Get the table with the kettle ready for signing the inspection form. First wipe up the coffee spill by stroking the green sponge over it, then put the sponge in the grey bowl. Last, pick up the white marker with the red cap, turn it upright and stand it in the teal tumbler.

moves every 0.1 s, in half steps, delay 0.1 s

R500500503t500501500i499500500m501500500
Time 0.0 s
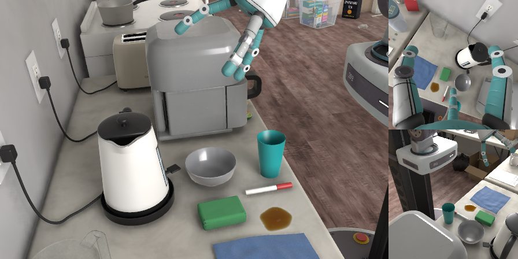C532 R503549376433571478481512597119t500431623i559534623m441534623e577466401

R500510506504498499500t500512500i490494500m510494500
R500528508511492495500
R501556513520486489500t500510499i491495499m509495499
R501582518527480485500t500506499i491495499m509495499
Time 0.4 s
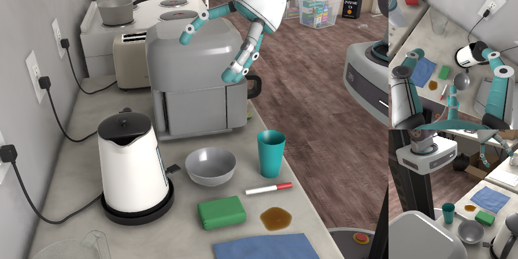C532 R504553377436574480477507597102t500442623i550529624m450529624e575467400

R501600521529476484500t500506500i496498500m504498500
R502606523530474483500t500505500i496497500m504497500
R504608521527474482500i498499500m502499500
R502608520523476484500t500505501i484491499m516491499
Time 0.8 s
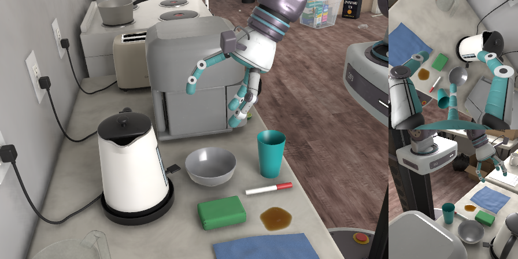C532 R504574381448584486461491592088t500449623i544525623m456525623e559472396

R501608516519476485500t500501500i498499500m502499500
R502608514516478485500t500506500i492495500m508495500
R501608513515478486500t500500499i505503500m495503500
R501606513513480488500
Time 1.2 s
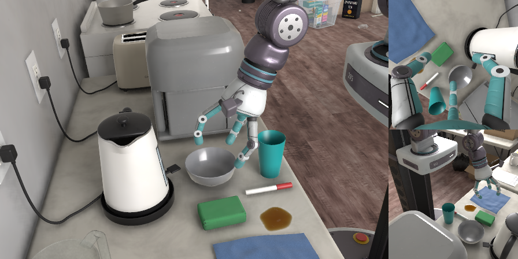C532 R505599384461592491443484581073t500454623i536521623m464521623e535491392

R501588510510484490500t500498500
R501564507506488492500
R501536504504492496500
R503516503
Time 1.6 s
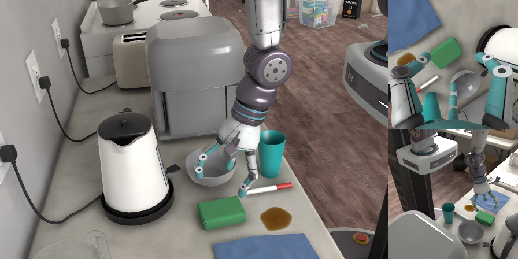C532 R505614385467594493435483574081t500452623i541523623m459523623e526503391

R503504503
hold
hold
hold
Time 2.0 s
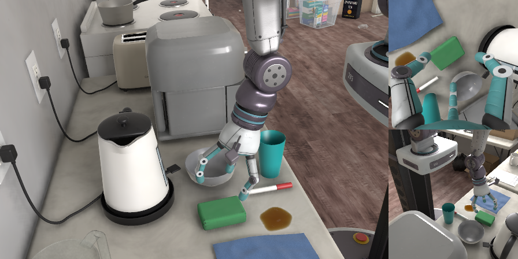C532 R505615385467594493435483574081t500452623i541524623m459523623e526504390

hold
hold
R500498503
hold
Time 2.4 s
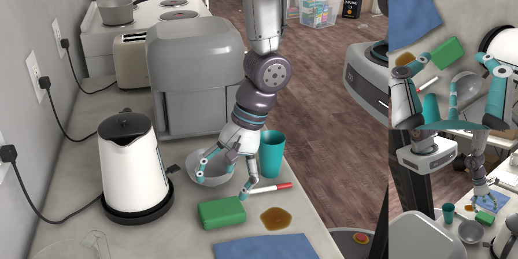C532 R505615385467594493435483574081t500452623i541524623m459523623e526504390

hold
hold
R499512501i501501500m499501500
R494528500
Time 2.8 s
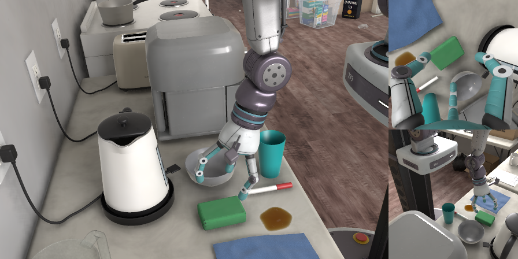C532 R505615385467594493435483574081t500452623i541524623m459524623e525504391

R489544500
R484554498
R486556500
R489550500
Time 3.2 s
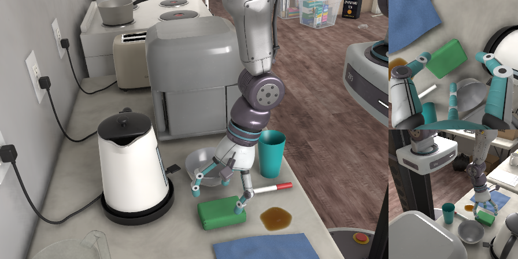C532 R502624385467594493435483574082t500452623i542524623m458524623e522512390

R494540500
R497530500
R499518501
hold
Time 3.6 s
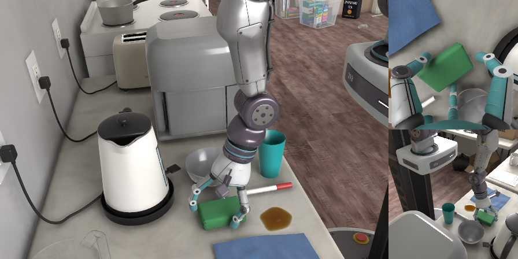C532 R501632384467594493435483574082t500452623i542524623m458524623e519521389

hold
R501498501
Rt500510500i492496500m508496500
Rt500516500i486492500m514492500
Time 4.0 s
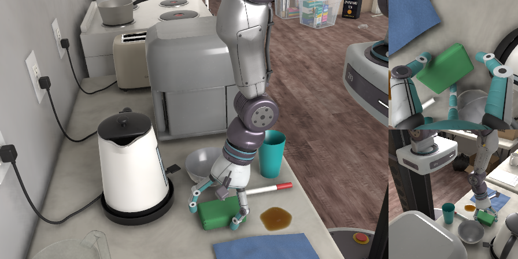C532 R501632384467594493435483574082t500453623i541524623m459524623e519522389

hold
hold
hold
hold
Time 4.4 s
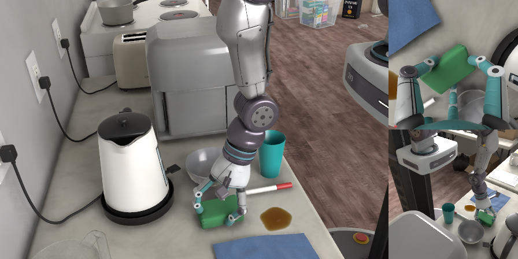C532 R501632384467594493435483574056t500466623i530517623m469518623e519522389

hold
hold
hold
hold
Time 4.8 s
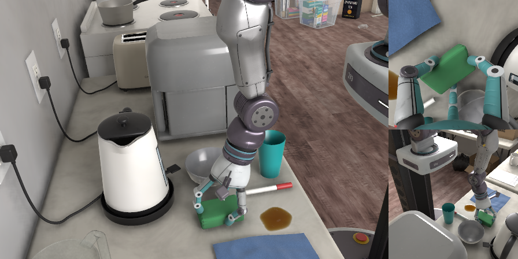C532 R501632384467594493435483574055t500466623i530517623m469518623e519522389

R501494501
R501482501e500484500
R501464501e500466500
R500450503e500452500
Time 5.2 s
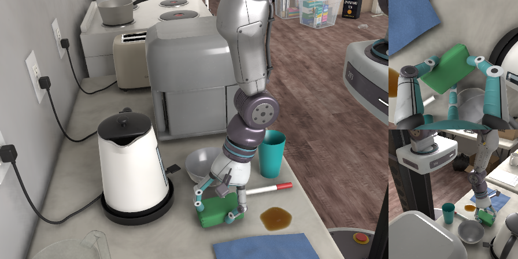C532 R501629384467594493435483574054t500466623i528516623m470518623e519518389

R500446503e501448501
R501448501e501450501
R501458501e500460500
R501474501e497476500
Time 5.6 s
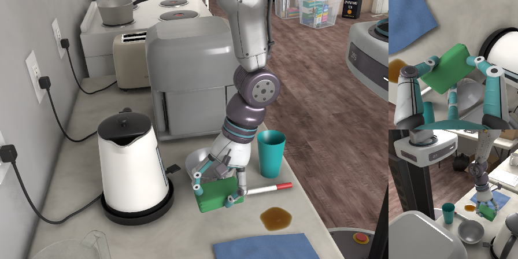C532 R501619384467594493435483574054t500466623i528516623m470518623e519508389

hold
hold
hold
hold
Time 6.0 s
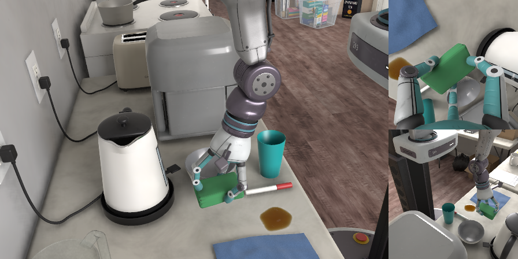C532 R501618384467594493435483574054t500466623i528516623m470518623e519507389

hold
R519506496499502501500
R538518491496504501500
R563530485494506500500
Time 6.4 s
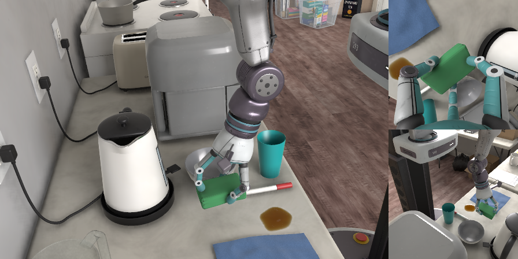C532 R504619383467594492436484575054t500466623i528516623m470518623e519509388

R577540483493506498500
R568548485493506498500
R551550493
R544542500497500500500
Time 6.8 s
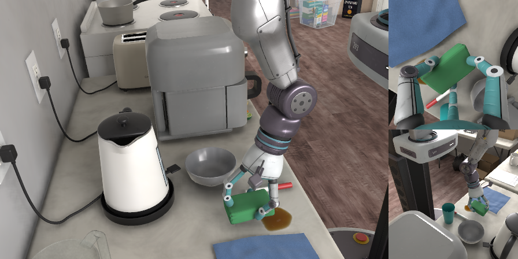C532 R516627381467594489439487578054t500466623i528516623m470518623e519518383

R547530503500496500500
R555516503500494500500
R564506503500492500500
R569500504500490500500
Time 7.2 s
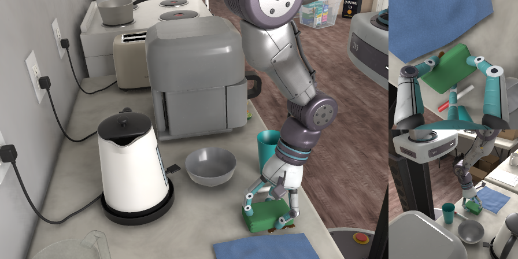C532 R528633381467594488436488576054t500466623i528516623m470517623e520530379

R566500506500490500500
R550500516500498500500
R529500528500508500500
R498500530500514500500
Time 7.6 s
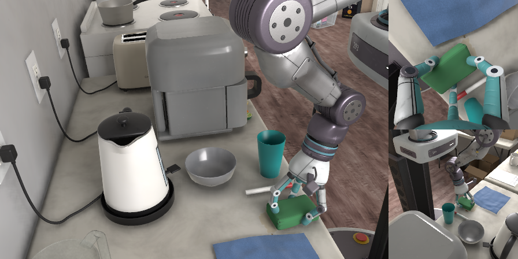C532 R538633383468594487434488574054t500466623i528516623m470517623e522536376

R471500525500516500500
R449500515500514500500
R436500508500512500500
R431500502500508500500
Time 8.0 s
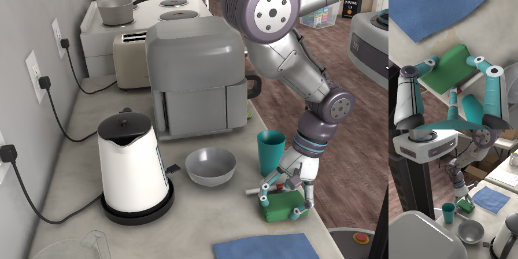C532 R530633387466594490442488581054t500466623i528516623m470517623e518532384

R434496499500506500500
R445474500500504500500
R455448501
R457432507503500500500
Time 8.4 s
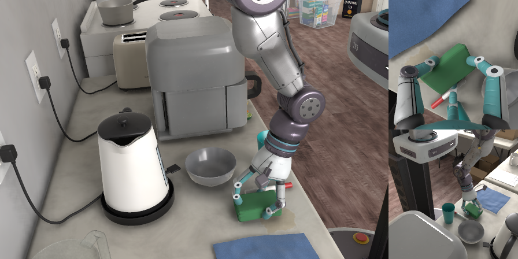C532 R518628386466594492445487582054t500466623i528516623m470517623e517521387

R453430511
R457440513504498502500
R466456510
R480474508503498500500
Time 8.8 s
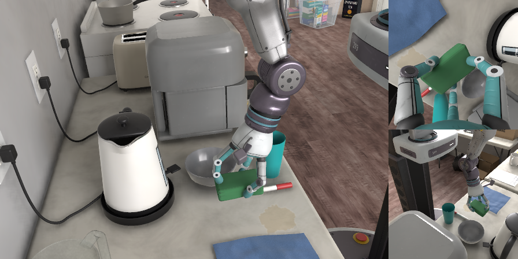C532 R509616388466594493444486581054t500466623i528516623m470517623e519506391

R491488505
R497496503
hold
hold
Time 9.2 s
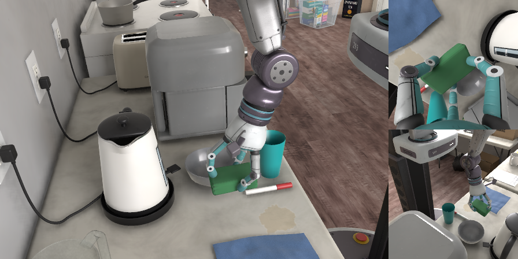C532 R508614388466594493443485581054t500466623i528516623m470517623e519504391

hold
R495498518500504500500
R489498538501510499500
R480496566501516499500
